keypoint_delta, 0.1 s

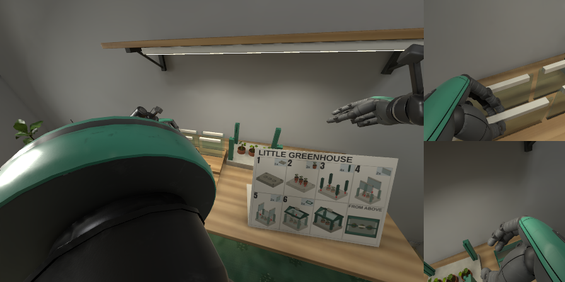R 375 217 395, -47 67 57, 77 1 63, 35, tips 15 22 124, 24 72 125, 6 72 125, -10 40 66, -21 39 59. L -215 440 658, 46 88 -13, -27 0 -96, 10, tips 15 -31 125, 24 -55 126, 6 -57 125, -10 -40 66, -21 -39 60. Base. Head 60 35. Camera 586, -2 60 80, 100 4 0

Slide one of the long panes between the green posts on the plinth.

R500500500497500497504500503t500500500i500500500m500500500r500500500l500500499 L500498499503501510497501491t501487497i499502499m499506499r500500497l501500497 B500500500 E500500
